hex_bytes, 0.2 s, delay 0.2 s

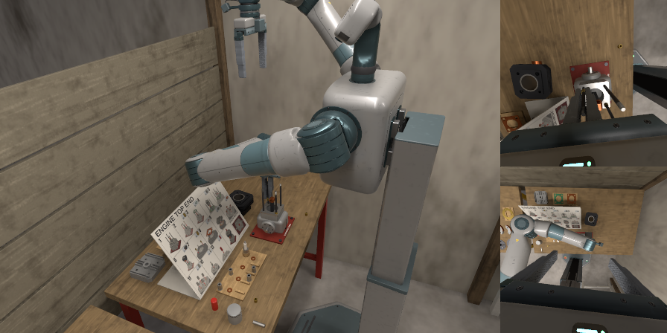R -6 272 1135, 0 100 0, 52 0 86, 128. L 28 830 1156, 0 100 0, 91 0 -41, 11. Base. Camera 977, -3 50 86, 100 6 0

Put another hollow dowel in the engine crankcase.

8008008008008008000007FE7FE7FE7F97FF801CC4800800800
